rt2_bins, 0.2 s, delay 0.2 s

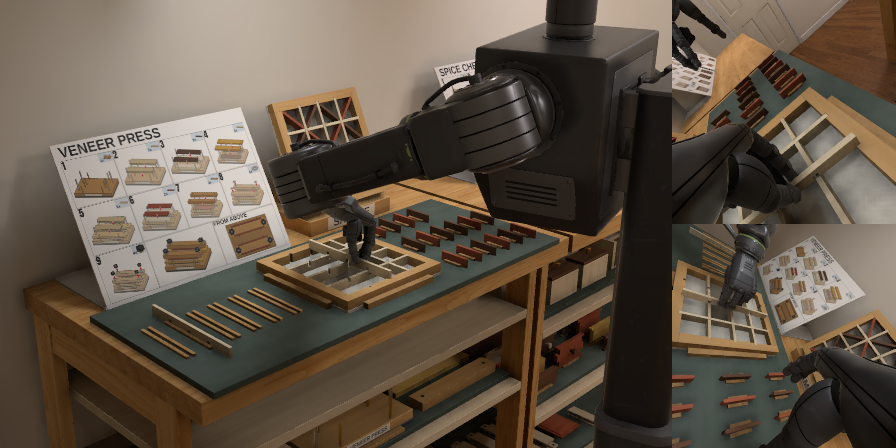R 379 -413 163, 0 0 -100, 87 50 0, 81, tips 13 -11 103, 20 89 104, 5 90 105, -9 33 56, -18 32 50. L 451 -154 53, -3 7 -100, 25 97 6, 2, tips 12 -31 105, 18 -46 105, 4 -46 104, -8 -34 56, -18 -33 50. Base. Camera -320 1216 705, 48 -80 -35, -86 -51 0

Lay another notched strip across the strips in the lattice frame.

0 128 128 128 128 128 128 0 128 128 128 128 128 128 128 128 128 128 128 128 128 128 128 129 128 128 128 128 128 255 128 128 128 128 128 128 128 128 128 128 128 128 128 128 128 128 128 128
